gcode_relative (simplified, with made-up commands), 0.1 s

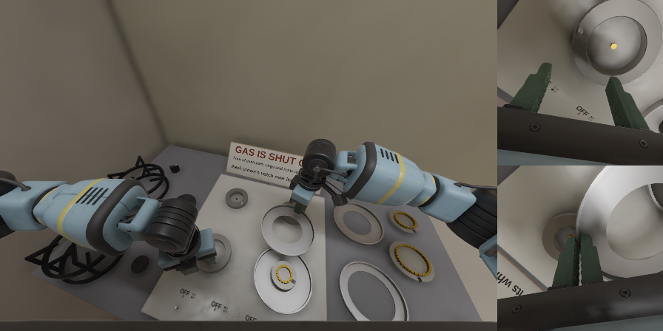R 464 -159 84, -3 3 -100, -80 60 4, 5. L 312 132 64, 0 0 -100, 30 -96 0, 64. Base. Head 0 44. Camera 168 0 553, 72 0 -69, 0 -100 0

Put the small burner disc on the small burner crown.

T1 G91 G1 X17.0 Y21.9 Z-1.1 A0.2 B-0.1 C-3.8 S0.4
T2 G91 G1 X1.5 Y26.7 Z-1.8 A-0.3 B0.0 C-1.0 S64.4
